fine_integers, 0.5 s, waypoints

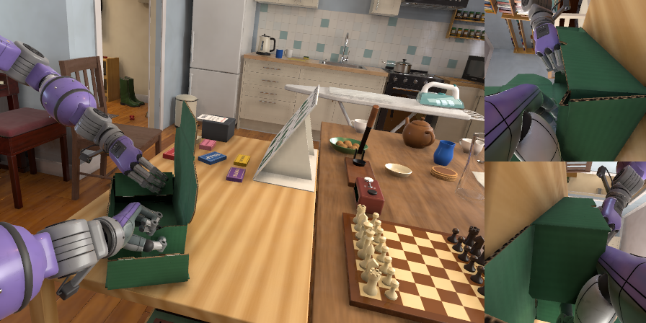R 556 -108 822, 88 13 -46, -7 99 14, 0, tips 17 38 107, 19 52 108, 7 45 62, -11 43 56. L 556 95 842, 78 -10 -61, -1 98 -18, 49, tips 15 -12 124, 21 -78 125, 4 -72 125, -12 -72 122. Base. Camera 472 -700 1230, 33 87 -36, 94 -32 11
55644,-10826,82158,202,20510,1917,0,1700,3810,10699,1909,5191,10816,656,4548,6184,-1075,4264,5573,55633,9498,84221,-1044,22332,-1932,4864,1508,-1171,12442,2090,-7832,12525,395,-7238,12515,-1224,-7246,12160,0,0,0

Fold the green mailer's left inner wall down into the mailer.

55488,-10434,81530,62,20200,1958,0,2013,5882,9305,2325,3486,9429,657,4521,6340,-1077,4267,5566,56116,10165,82185,-292,22246,1265,4170,1559,-1633,12439,2090,-7727,12557,396,-6427,12516,-1223,-6569,12162,-1,6,2
